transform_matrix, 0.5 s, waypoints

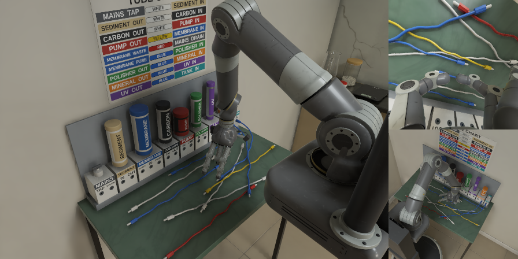R 517 -64 940, -3 7 -100, -40 91 8, 12, tips 0 -19 158, 30 124 157, 0 17 160, -30 125 157. Base. Camera -139 623 1715, 65 -53 -55, -63 -78 0
matrix: -0.915 -0.403 -0.035 0.517 -0.404 0.912 0.067 -0.064 0.005 0.075 -0.997 0.940; gripper: 0.012; thumb: 0.000 -0.019 0.158; index: 0.030 0.124 0.157; middle: 0.000 0.017 0.160; ring: -0.030 0.125 0.157
base: 0.000 0.000 0.000

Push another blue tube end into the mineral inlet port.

matrix: -0.975 0.221 0.011 0.529 0.221 0.974 0.050 -0.065 0.001 0.051 -0.999 0.945; index: 0.030 0.125 0.157; ring: -0.030 0.126 0.157
base: 0.000 0.000 0.001
